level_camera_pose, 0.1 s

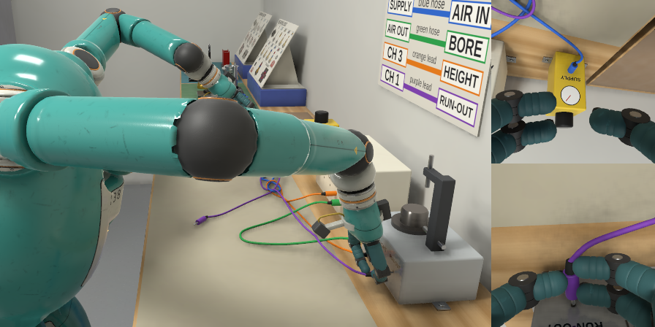R 229 472 757, 28 96 6, -14 -2 99, 4, tips 0 -13 130, 12 8 131, -12 10 132. L 17 340 1351, 66 68 32, -41 -4 91, 23, tips 0 20 129, 12 -20 131, -12 -19 130. Base. Camera 512, 1 34 94, 100 -2 0
R557618439528596506486498599004t500500500i500500500m500500500 L504585588566568532459496591023t500500500i500500500m500500500 B500500500

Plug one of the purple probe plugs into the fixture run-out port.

R559618440528596506486498599000t500516489i500488493m500485491 Lt500501500
